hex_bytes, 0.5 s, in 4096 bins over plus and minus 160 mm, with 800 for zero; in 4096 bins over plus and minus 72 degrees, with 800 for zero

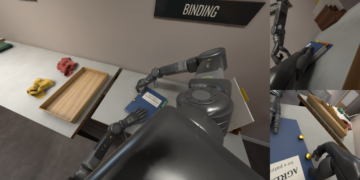R 58 638 472, 0 100 0, -100 0 0, 26, tips 15 26 124, 24 69 125, 6 66 125, -10 40 66, -21 39 59. L 29 714 238, 36 89 27, -73 45 -52, 28, tips 50 -105 74, 27 -144 96, 4 -153 102, -17 -146 96, -40 -123 85. Base. Head -41 53. Camera 1456, 0 80 60, 100 0 0

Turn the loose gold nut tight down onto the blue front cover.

A717F7806800800800BC28008008008047F9803803813805800800800800800800800800800800800800DC980D8037FD80080080080080080080080C80B8008008008017FE7FF800800
